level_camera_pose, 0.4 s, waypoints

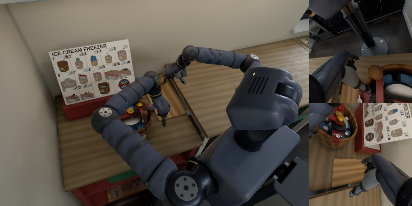R 155 780 772, 29 95 7, -93 27 24, 68, tips 15 -10 124, 15 102 125, 6 44 74, -10 40 66, -21 39 60. L 59 838 573, -18 98 7, -76 -18 63, 69, tips 15 10 124, 15 -104 124, 6 -44 74, -9 -40 66, -21 -39 60. Base. Camera 1063, 5 78 62, 100 -6 0
R539695443529595507407527524068t500500500i500500500m500500500r500500500l500500500 L515709393482598507424482563069t500500500i500500500m500500500r500500500l500500500 B500500500

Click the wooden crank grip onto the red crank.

Rt499501500i500501500r500500499 L515713393482598507424482563069i500501501m500500501
